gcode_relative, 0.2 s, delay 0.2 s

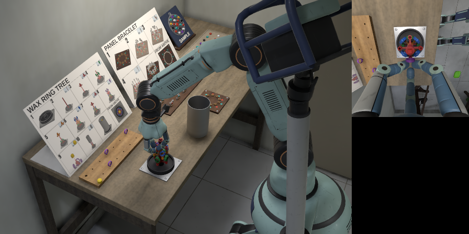R 413 70 134, 0 -12 -99, -80 60 -7, 7, tips 0 -11 146, 10 6 146, -10 6 146. Base. Camera -63 1022 1186, 29 -70 -65, -92 -39 1

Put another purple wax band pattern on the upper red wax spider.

G91 G1 X0.2 Y3.4 Z3.0 A0.0 B0.0 C0.0 S6.7
